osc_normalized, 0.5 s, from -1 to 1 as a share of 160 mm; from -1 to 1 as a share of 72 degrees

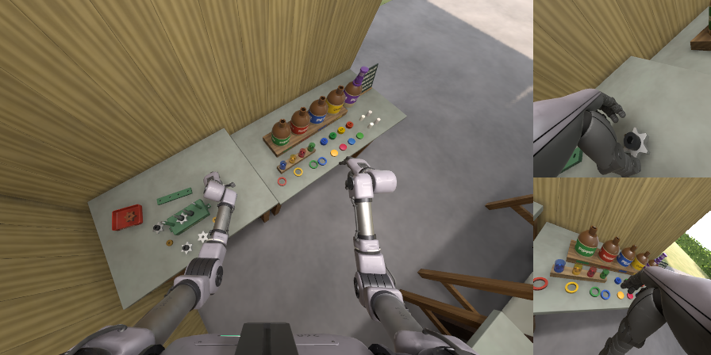R 514 -351 219, 0 0 -100, 100 0 0, 96, tips 15 -12 123, 26 105 124, 5 106 125, -16 106 122, -40 102 103. L 528 250 55, 0 0 -100, -90 -44 0, 69, tips 15 -4 124, 24 -89 125, 5 -89 125, -15 -89 122, -36 -86 110. Base. Camera 216 0 954, 36 0 -93, 0 -100 0

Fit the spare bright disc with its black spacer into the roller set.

[0.000, 0.000, 0.000, 0.000, 0.000, 0.000, -1.00, 0.000, 0.000, 0.000, 0.000, 0.000, 0.000, 0.000, 0.000, 0.000, 0.000, 0.000, 0.000, 0.000, 0.000, 0.000, 0.002, 0.005, -0.006, 0.000, 0.000, 0.000, -0.44, 0.000, 0.000, 0.000, 0.000, 0.000, 0.000, 0.000, 0.000, 0.000, 0.000, 0.000, 0.000, 0.000, 0.000, 0.000, 0.000, 0.000, 0.000]
